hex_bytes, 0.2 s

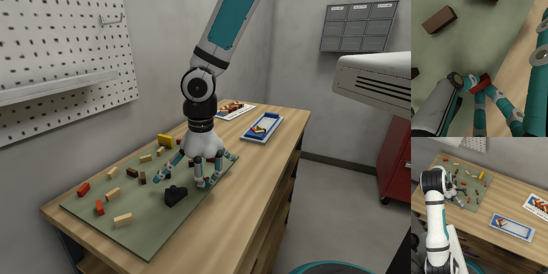R -17 358 469, 0 100 0, 42 0 -91, 11, tips 0 -13 148, 111 -36 131, 8 12 147, -7 11 148, -113 -37 129. Base. Camera 1207, -1 45 90, 100 3 0

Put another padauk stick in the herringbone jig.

8007FE7F8800800800FFF8008377EE7BE80E8427EA7E27F98167E17EF853818846800800800
